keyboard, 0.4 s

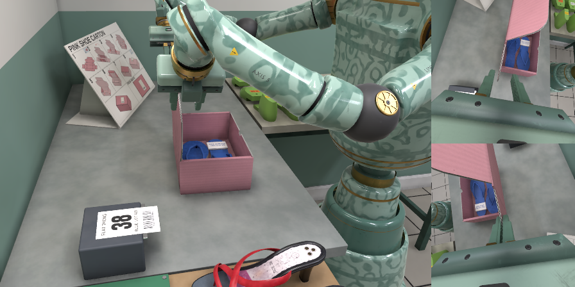R -123 310 1039, 10 82 -56, -98 0 -18, 2. L -49 264 654, -13 79 60, 99 4 16, 36. Base. Camera 534, 1 47 88, 100 -3 0

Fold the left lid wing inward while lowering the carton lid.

R> x2 L> a10 f41 w25 k1 q1 l1 x12
